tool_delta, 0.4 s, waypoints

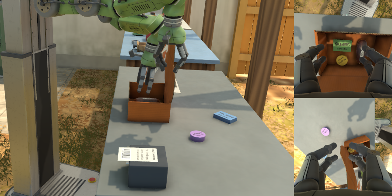R 101 316 1148, 4 99 14, -96 0 29, 30, tips 19 -23 147, 18 23 146, -18 23 146, -18 -23 146. L 12 457 1339, -17 98 -1, -6 0 100, 96, tips 18 56 146, 18 -56 147, -18 -56 147, -18 56 147. Base. Camera 1384, 2 36 93, 100 -6 0

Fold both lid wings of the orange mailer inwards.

R502502499500500500501t500500500i500500500m500500500r500500500 L503499500500500500501t500501500i500500500m500500500r500501500 B480429598
